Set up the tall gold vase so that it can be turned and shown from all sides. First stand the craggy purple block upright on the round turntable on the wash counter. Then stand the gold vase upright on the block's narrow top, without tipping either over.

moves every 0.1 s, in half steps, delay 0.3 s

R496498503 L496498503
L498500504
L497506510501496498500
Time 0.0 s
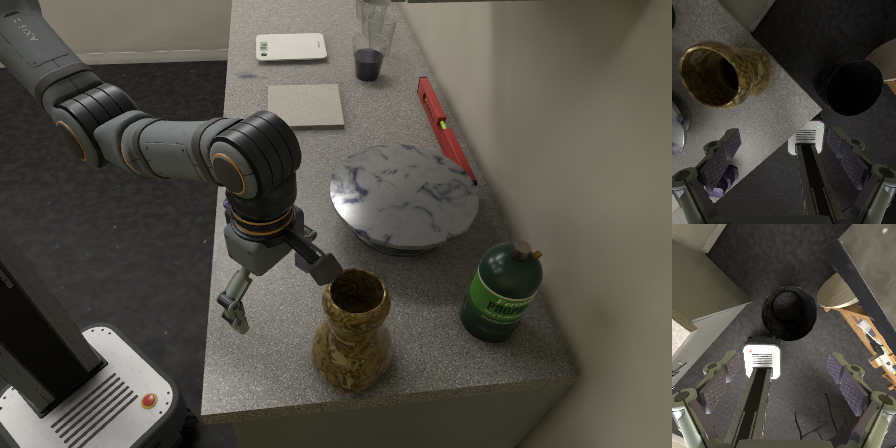C547 R416628250500600500438500422106e355597298 L484628335500600500438500422106e423597383

L500520522504488497500
L501536538505478494500
L501554556509468491500
L499568573511460487500
L497578592513452484500
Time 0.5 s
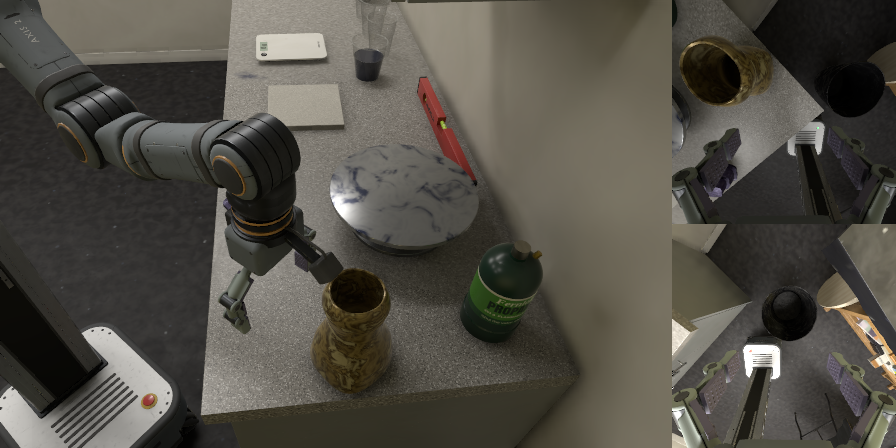C547 R416628250500600500438500422106e355597298 L484630336501600501441501419106e422599384

L489586611514444480500
L482588625516440477500
L472586640516436472500
L463578649518434469500
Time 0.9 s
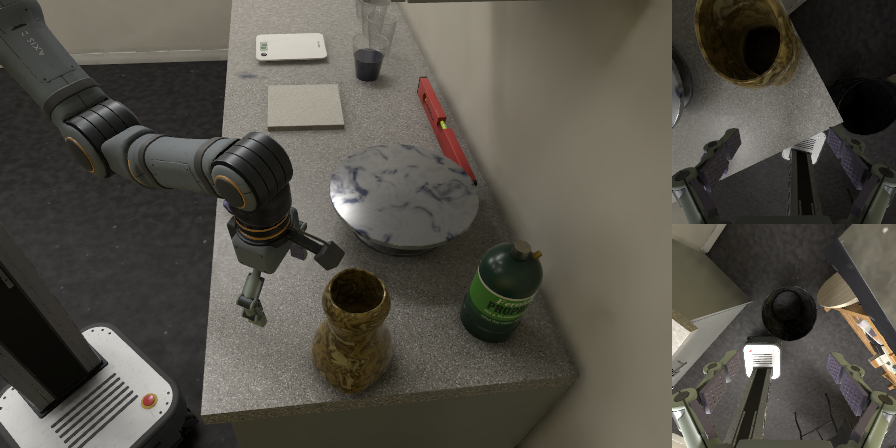C547 R416628250500600500438500422106e355597298 L484641348507599508462510408106e419608390

L453568657518434464500
L443554659518436460500
L436538656515440456500
L430520649514446453500
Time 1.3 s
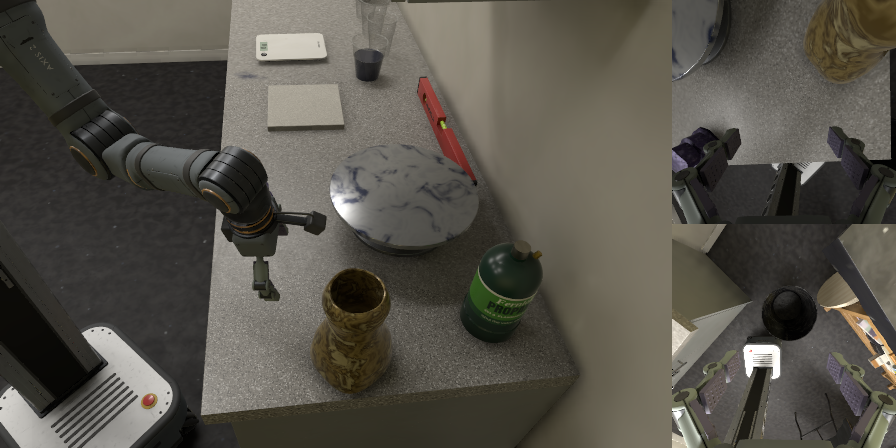C547 R416628250500600500438500422106e355597298 L480656371517596521499521402106e409623405

L424504639510450453500
L424490625507456454500
L425478610504462457500
L430470595502468461500
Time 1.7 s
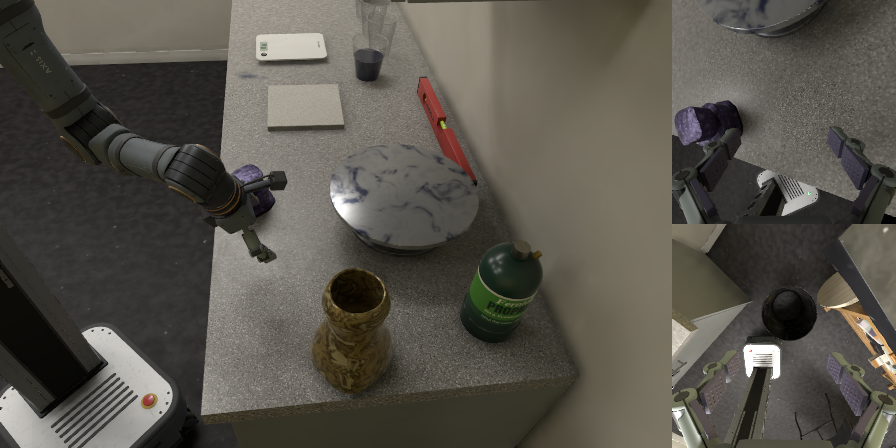C547 R416628250500600500438500422106e355597298 L469662396531588536537524410106e394632424

L436466580500474464500
L443464565500478469500
L453466550498484472500
L462470537499488479500
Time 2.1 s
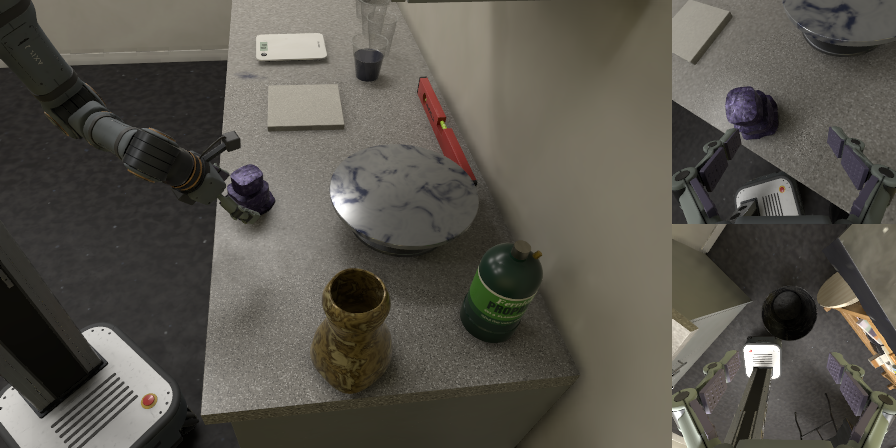C547 R416628250500600500438500422106e356597298 L457659414543578545560513421106e379632443

L474478525498492486500
L483486516499494493500
hold
hold
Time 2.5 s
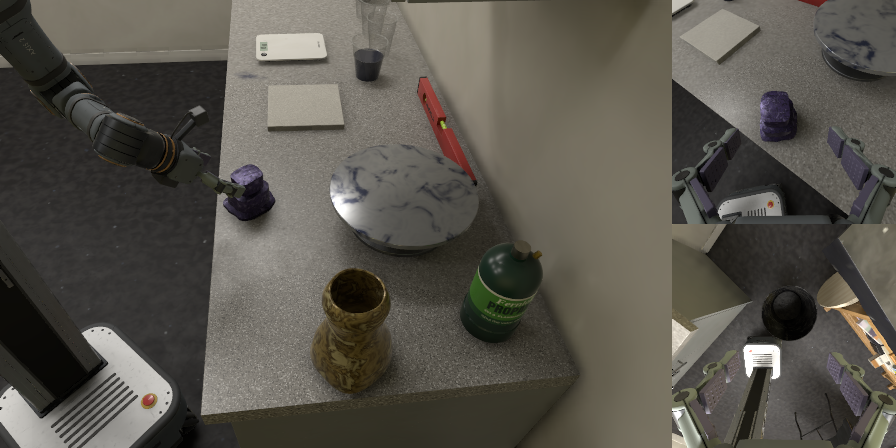C547 R416628250500600500438500422106e356597298 L450654422550572548568502427106e369629455

hold
R497498501
hold
hold
hold
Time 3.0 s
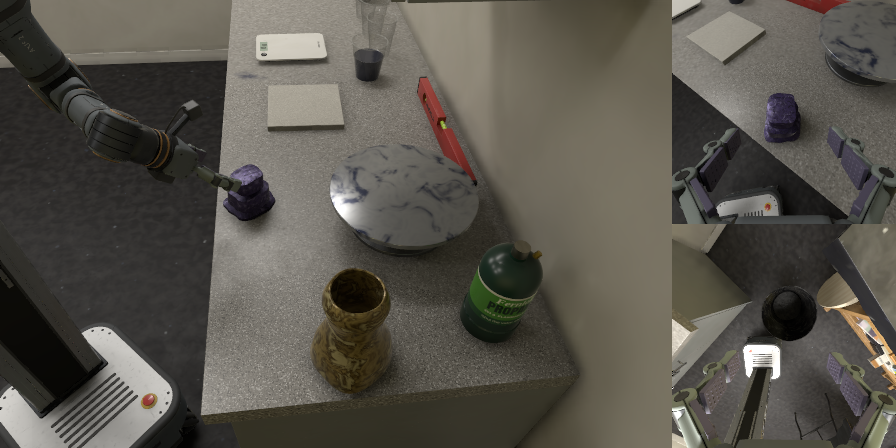C547 R416628250500600500438500422106e356597298 L448653423551571549569500428106e368627457

hold
L497498501
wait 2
L507512513500502500479
L516526526
L528540538
L532546543500502500500
L532544538
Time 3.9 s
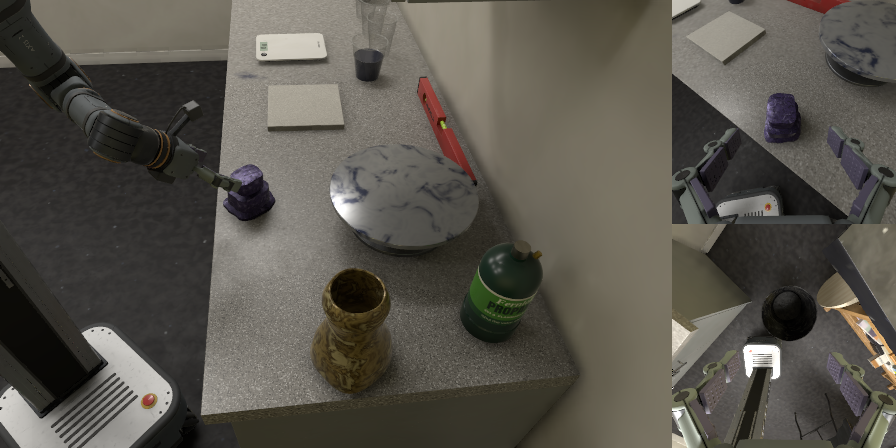C547 R416628250500600500438500422106e356597298 L449653424551571549569500428103e368627458

L529540532
L522534527500502500500
L520530523
L513520515
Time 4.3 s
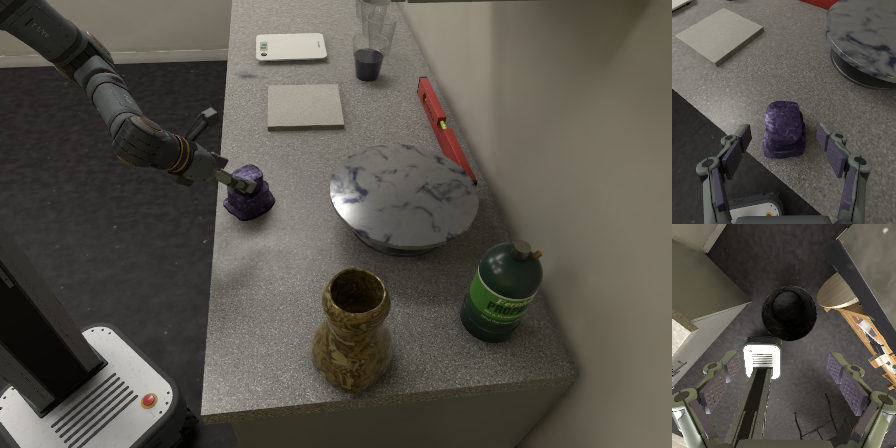C547 R416628250500600500438500422106e356597298 L454661431551571549568500427085e377620468

hold
hold
L497498501498500499460
L497496501498500499460
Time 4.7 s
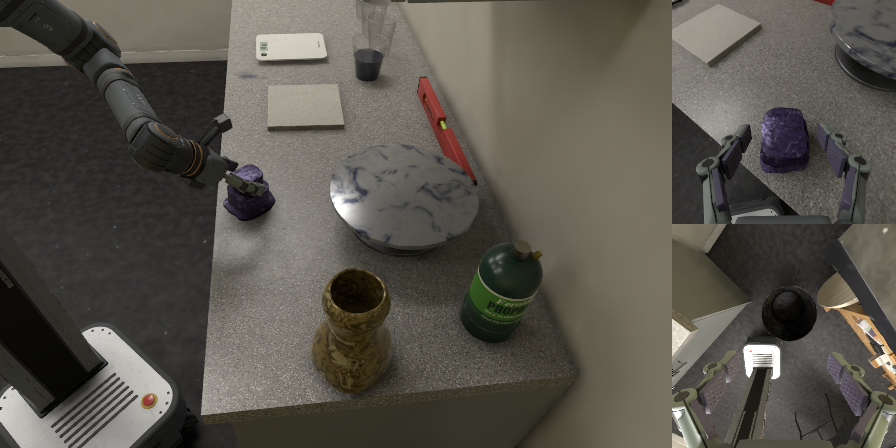C547 R416628250500600500438500422106e356597298 L458666434552571548568501427085e381617472

L498496499500500500460
hold
hold
L497498501
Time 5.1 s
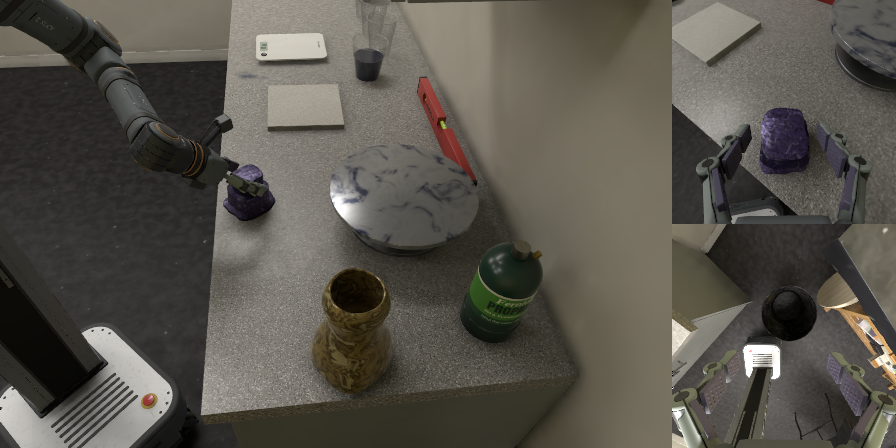C547 R416628250500600500438500422106e356597298 L458666434552571548568500427085e381616473

L497498501501500498460
L497498501501500498460
L497498501500500500460
L497498501498500499490
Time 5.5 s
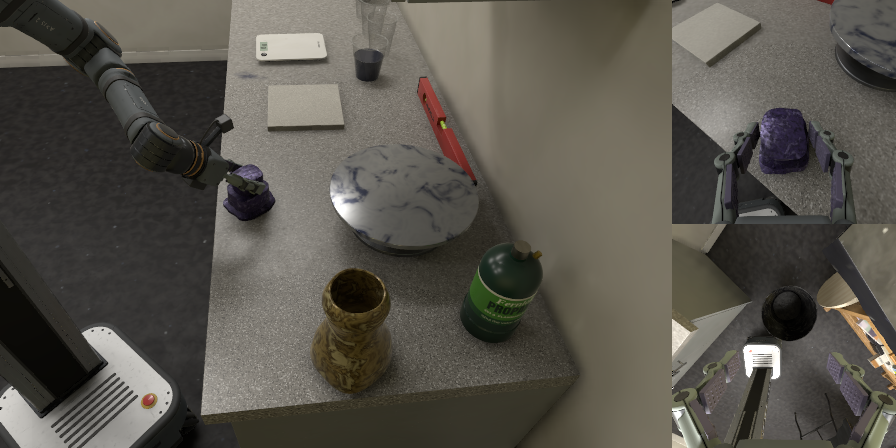C547 R416628250500600500438500422106e356597298 L458666434552571548568500427059e381616472

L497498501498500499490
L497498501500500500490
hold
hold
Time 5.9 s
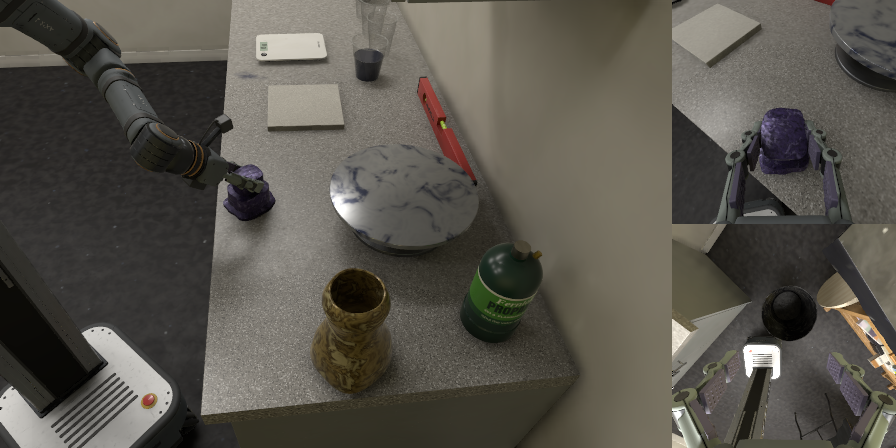C547 R416628250500600500438500422106e356597298 L458666434552570548568500427050e381617472

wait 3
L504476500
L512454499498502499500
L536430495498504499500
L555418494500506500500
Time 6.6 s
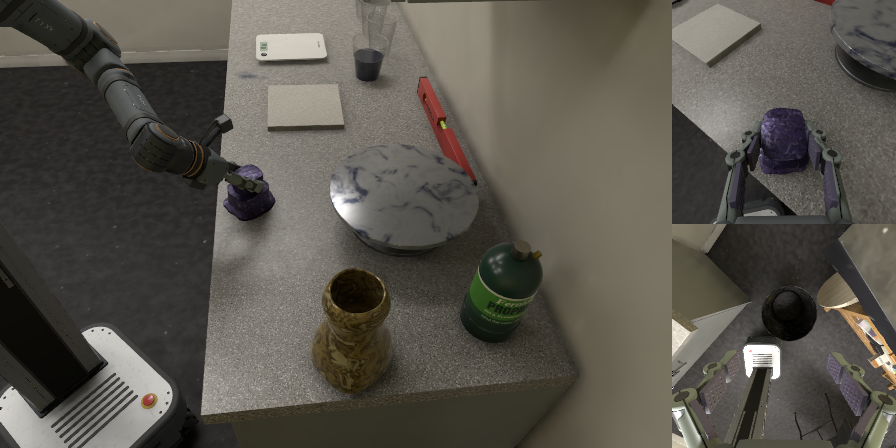C547 R416628250500600500438500422106e356597298 L458666434552571548568501427050e381617472

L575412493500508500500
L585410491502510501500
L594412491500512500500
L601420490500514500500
